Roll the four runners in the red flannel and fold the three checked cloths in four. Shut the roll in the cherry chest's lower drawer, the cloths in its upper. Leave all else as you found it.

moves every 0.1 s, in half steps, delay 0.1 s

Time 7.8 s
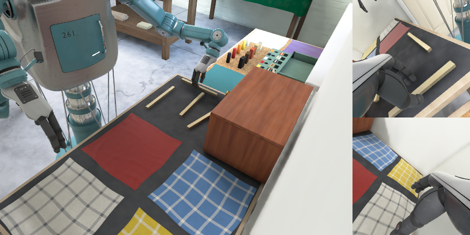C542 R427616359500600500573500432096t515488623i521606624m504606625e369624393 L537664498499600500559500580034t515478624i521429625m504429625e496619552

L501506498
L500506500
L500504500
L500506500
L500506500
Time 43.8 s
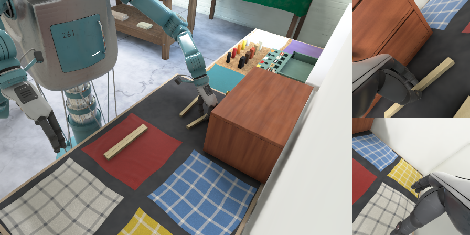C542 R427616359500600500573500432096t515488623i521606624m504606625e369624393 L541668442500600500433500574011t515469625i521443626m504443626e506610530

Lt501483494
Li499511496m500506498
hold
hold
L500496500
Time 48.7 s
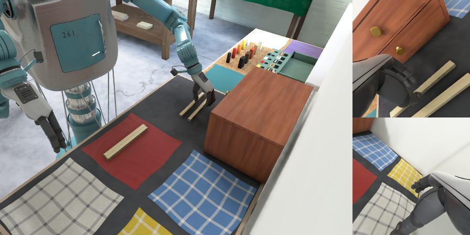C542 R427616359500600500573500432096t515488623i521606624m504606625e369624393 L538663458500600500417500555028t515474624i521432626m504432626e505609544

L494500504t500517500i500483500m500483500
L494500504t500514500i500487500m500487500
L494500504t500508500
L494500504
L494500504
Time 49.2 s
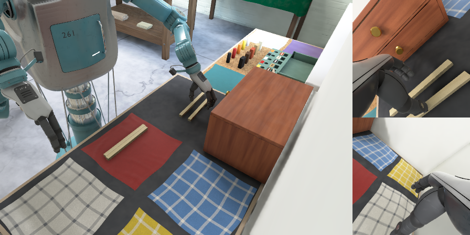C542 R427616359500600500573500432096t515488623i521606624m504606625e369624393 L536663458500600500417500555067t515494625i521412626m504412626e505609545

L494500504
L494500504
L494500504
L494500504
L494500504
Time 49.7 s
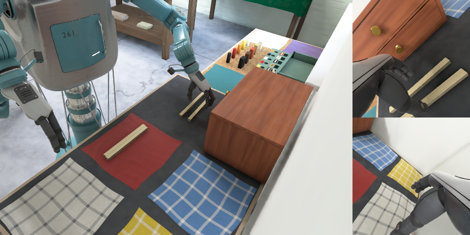C542 R427616359500600500573500432096t515488623i521606624m504606625e369624393 L535663460500600500417500555068t515495625i521412626m504412626e505609546

L494500504
L495502502
L495506502
L497512501
L497514501
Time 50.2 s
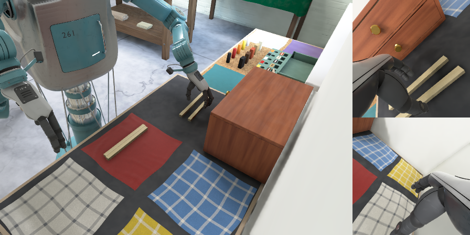C542 R427616359500600500573500432096t515488623i521606624m504606625e369624393 L533664460500600500417500555068t515495625i521412626m504412626e504609547

L500516500
L500514500
L500512500
L500508500
hold
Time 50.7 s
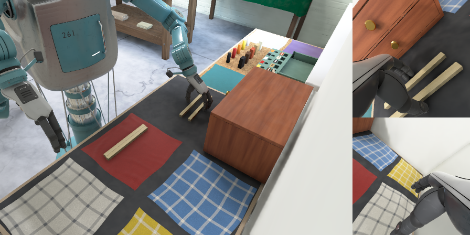C542 R427616359500600500573500432096t515488623i521606624m504606625e369624393 L533668460500600500417500555068t515495625i521412626m504412626e504611547

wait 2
Lt500495500i500503500m501505500
hold
Li500503500m500505500
Lt500496500i500504500m500505500
Lt500496500m500505500
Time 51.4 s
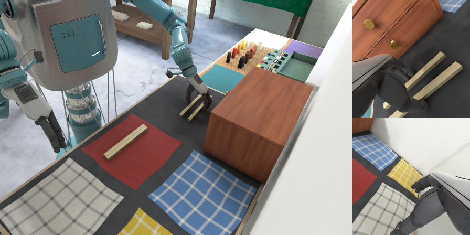C542 R427616359500600500573500432096t515488623i521606624m504606625e369624393 L533668460500600500417500555060t515490625i521415626m504416626e503611547

Lt500496500i500504500m500506500
Lt500496500i500504500m500506500
Lt500496500i500504500m500506500
Lt500496500i500505500m500506500
Lt500496500i500505500m500506500
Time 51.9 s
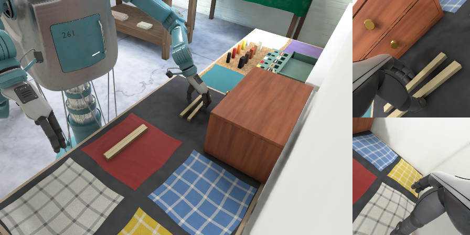C542 R427616359500600500573500432096t515488623i521606624m504606625e369624393 L533668460500600500417500555047t515485625i521421626m504425626e503611547

Lt500496500i500506500m500506500
Lt500496500i500506500m500506500
Lt500495500i500506500m500506500
Lt500495500i500507500m500506500
Lt500495500i500507500m500506500
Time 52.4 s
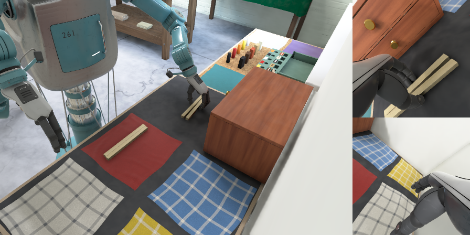C542 R427616359500600500573500432096t515488623i521606624m504606625e369624393 L533668460500600500417500555032t516479625i521430626m504435626e503611547

Lt499498500i500507500
L500502500t499500500i500507500m500501499
Li500507499
Lt500493499i500503499m500504499
Lt501487497i500504498m500506498
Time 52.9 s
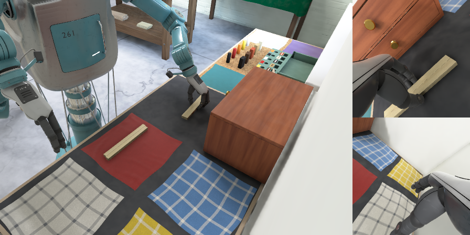C542 R427616359500600500573500432096t515488623i521606624m504606625e369624393 L533668460500600500417500555026t515479625i521439626m504438626e503611547

Lt501482496i499507497m500506498
L500500500i499508497m500506498
Lt501484496
hold
Lm500507497
hold
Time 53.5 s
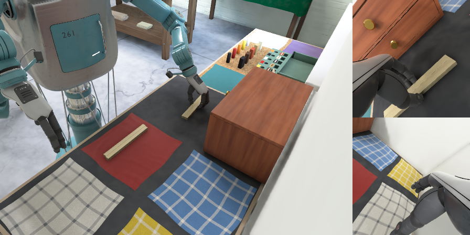C542 R427616359500600500573500432096t515488623i521606624m504606625e369624393 L533668460500600500417500555023t515476624i521438625m504439626e503611547

hold
hold
hold
hold
hold
hold
Lm501507497
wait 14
Lt500485497
hold
hold
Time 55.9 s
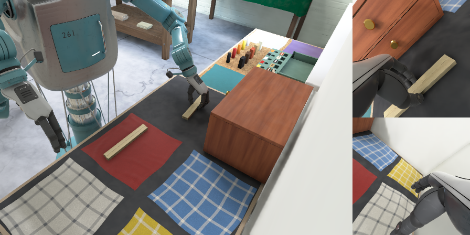C542 R427616359500600500573500432096t515488623i521606624m504606625e369624393 L533668460500600500417500555023t515476625i521438625m504439626e503611547

hold
hold
hold
hold
hold
hold
hold
hold
hold
hold
Li500507498
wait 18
Lm500508497
hold
hold
hold
hold
hold
hold
hold
hold
hold
L500496500
L500488500t499484497
L500480500
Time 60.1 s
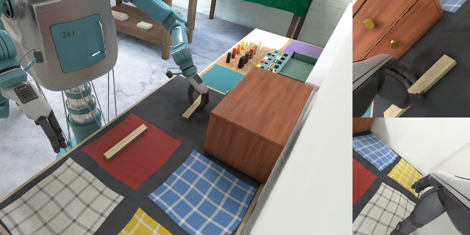C542 R427616359500600500573500432096t515488623i521606624m504606625e369624393 L533668460500600500417500555023t515477625i521438625m504439626e503611547

L500474500t500484496
L499468497m501508496e511484500
L495468496
L482476485
L466484471
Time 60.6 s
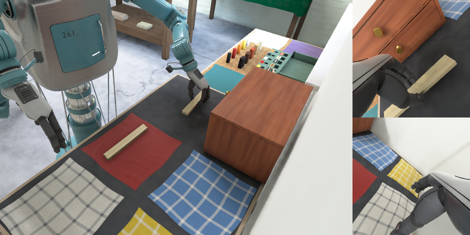C542 R427616359500600500573500432096t515488623i521606624m504606625e370624393 L533661460500600500417500555023t515476625i521438625m504439626e505608547

L448490454500502500500
L435496445500504500500
L430498441500504500500
L430496441500504500500e488520437
L430496439500504500500
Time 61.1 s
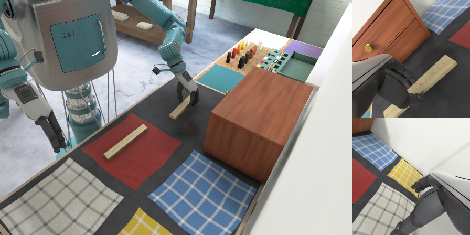C542 R427616359500600500573500432096t515488623i521606624m504606625e370624393 L519659448500600500418500557023t515476625i521438625m504439625e503613536

L430498439500504500500
L430498441
L430498441500504500500
L430498441e473510431
L430498441500504500500
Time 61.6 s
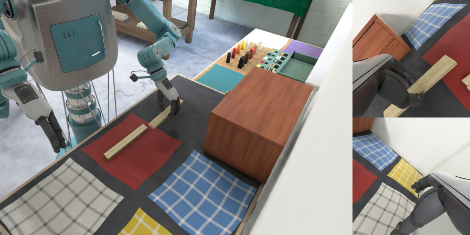C542 R427615359500600500573500432096t515488623i521606624m504606625e370624393 L500658433500600500420500559023t515476625i521438625m504439625e498619519

L430496439500504500500
L430498441500504500500
L430498441500504500500
L431498442e459494435
L433498442500504500500
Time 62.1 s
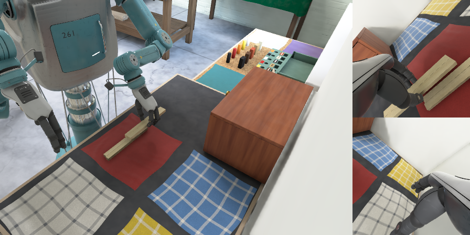C542 R427615359500600500573500432096t515488623i521606624m504606625e370624393 L481657417500600500422500562023t515476625i521438625m504439625e488620500

L440502447
L453508458t501485496
L468514470e478490471
L481518481e493488483
L491518488e501490490
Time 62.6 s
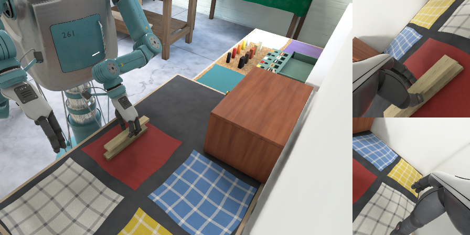C542 R427615359500600500573500432096t515488623i521606624m504606625e370624393 L467659405500600501423500563023t515477624i521438625m504439625e478618487

L498518495e505494498
L501514498e506494500
L499510502e508494501
L499506502e508492501
L502504501
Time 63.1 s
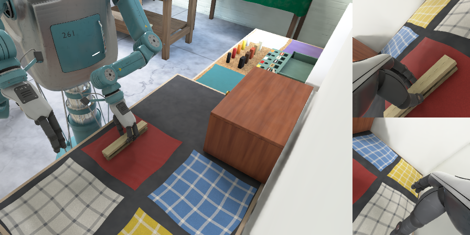C542 R427615359500600500573500432096t515488623i521606624m504606625e370624393 L466663403500600500423500563023t515477624i521438625m504439625e478616485

hold
hold
hold
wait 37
L498502499e508492496
Le510486495
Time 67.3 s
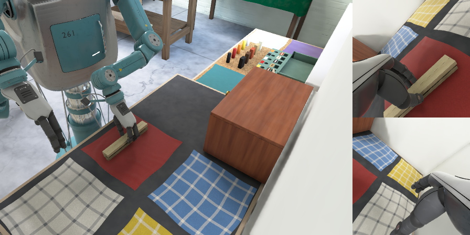C542 R427616359500600500573500432096t515488623i521606624m504606625e369624393 L466664403500600500423500564023t515477624i521438625m504439625e479615485

L502504501
hold
L500504500
hold
L500502500
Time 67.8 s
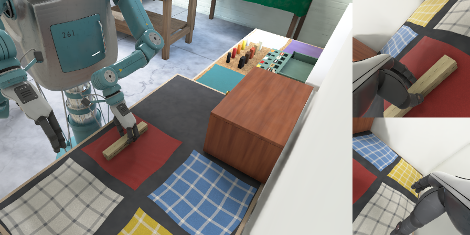C542 R427615359500600500573500432096t515488623i521606624m504606625e369624393 L466665403500600500423500563023t515477624i521438625m504439625e480614485

hold
L500500500
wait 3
Lm500509496
Rt500502501i500498501m500497500 Lt501488498i500505499m500506497
Rt500508501i500492501m500492500 Lt500496499i500502499m500502499
Rt500511501i500489501m500488500 Lt500501500i500499500m500499500
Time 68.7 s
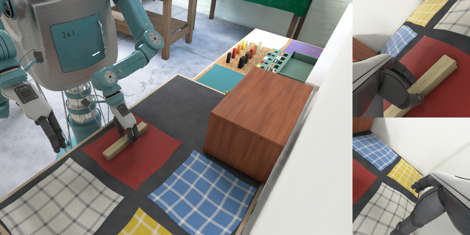C542 R427616359500600500573500432096t515488623i521605624m504606625e369624393 L466665403500600500423500564023t515477624i521438626m504439625e480614485

Rt500512500i500488500m500488500 Lt500501500m500499500
Rt500512500i500489500m500488500 Lt500501500i500498500m500498500
Rt500512500i500489500m500488500 Lt500502500i500497500m500498500
Rt500514500i500488500m500488500 Lt500505500i500493500m500493500
Rt500513500i500489500m500488500 Li500492500m500490500
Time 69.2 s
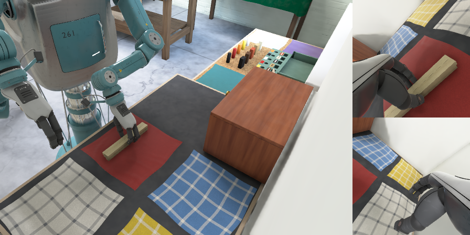C542 R427616359500600500573500432065t515507624i521586626m504587625e369624393 L466665403500600500423500564028t515479625i521436626m504437625e480614485

Rt500501500i500497500m500497500 Lt500502500
Rt500509499i500493499m500497499 Lt500498500
Rt500499500i500497500m500498500 Lt500496500
Rt500503500i500496500m500495500
Rt500505500i500497500m500498500
